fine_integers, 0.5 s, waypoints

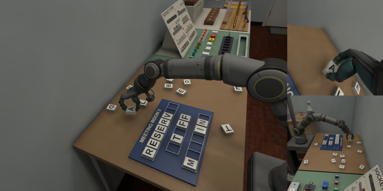R 654 -38 57, 0 -1 -100, 96 27 0, 34, tips 13 16 104, 18 63 105, 3 63 105. Base. Camera 360 379 556, 37 -67 -65, -90 -43 -6
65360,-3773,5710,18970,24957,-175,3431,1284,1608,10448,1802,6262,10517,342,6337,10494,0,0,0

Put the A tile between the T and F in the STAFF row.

50703,-2925,6466,21268,22897,-1310,1927,1487,4219,9742,1743,4596,10126,336,5439,10296,-4,6,-1
